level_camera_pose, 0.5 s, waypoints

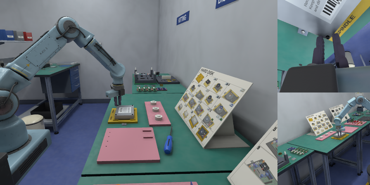R -121 345 935, 1 100 1, -73 1 -68, 16. Base. Camera 1219, 0 29 96, 100 0 0
R470586484501600501427501432016 B500500500

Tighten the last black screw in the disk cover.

R468586484500600501531501405016
